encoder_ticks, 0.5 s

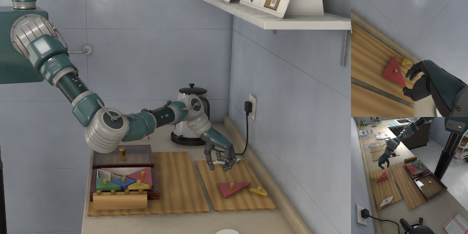R joints 30 42 -37 91 22 -69 51, 598 -277 106, -1 -1 -100, 94 -33 -1, 26, tips 15 27 124, 24 67 125, 6 67 125, -10 40 66, -22 39 59. Torso joints 817. Base. Camera -150 -1790 744, 35 90 -27, 93 -36 2
2387,2529,1625,3083,2293,1263,2630,26,15,27,124,24,67,125,6,67,125,-10,40,66,-22,39,59,817,0,0,2048

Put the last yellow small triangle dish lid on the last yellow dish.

2603,2422,1591,2653,2533,1478,2173,25,15,27,124,24,67,125,6,66,125,-10,40,66,-21,39,59,817,0,0,2048
